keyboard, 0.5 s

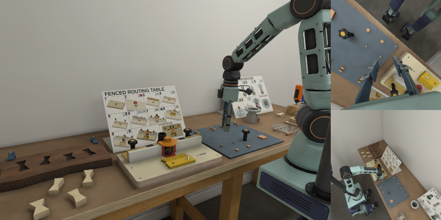R 286 345 967, -1 100 0, -10 0 -100, 49. Base. Camera 474, 1 28 96, 100 -2 0

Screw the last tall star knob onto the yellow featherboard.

> d83 w69 q21 l1
